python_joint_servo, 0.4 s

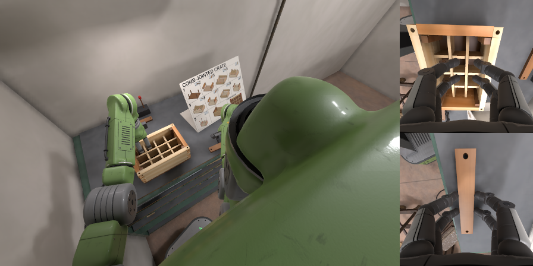R joints 52 -29 66 58 141 117 108, 305 -479 29, 1 0 -100, 94 -33 1, 27, tips 18 -21 147, 18 22 147, -18 22 147, -18 -22 146. L joints -37 33 32 38 132 131 -24, 532 -145 155, 0 1 -100, 97 -24 -1, 25, tips 18 21 146, 18 -21 146, -18 -20 146, -18 20 147. Torso joints 842. Base. Head -46 55. Camera 83 -55 797, 39 -41 -82, -72 -69 0
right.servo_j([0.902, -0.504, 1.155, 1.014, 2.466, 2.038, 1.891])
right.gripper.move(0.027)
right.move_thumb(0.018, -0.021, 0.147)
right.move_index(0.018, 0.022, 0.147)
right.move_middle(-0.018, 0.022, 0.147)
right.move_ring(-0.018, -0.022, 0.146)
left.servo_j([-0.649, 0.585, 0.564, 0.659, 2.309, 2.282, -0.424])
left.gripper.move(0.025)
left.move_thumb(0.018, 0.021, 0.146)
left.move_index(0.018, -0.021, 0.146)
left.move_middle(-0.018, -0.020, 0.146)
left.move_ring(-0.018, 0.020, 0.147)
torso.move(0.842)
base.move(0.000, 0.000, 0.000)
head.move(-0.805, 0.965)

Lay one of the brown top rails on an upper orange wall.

right.gripper.move(0.010)
right.move_thumb(0.018, -0.003, 0.140)
right.move_index(0.018, -0.002, 0.137)
right.move_middle(-0.018, -0.002, 0.137)
right.move_ring(-0.018, 0.001, 0.138)
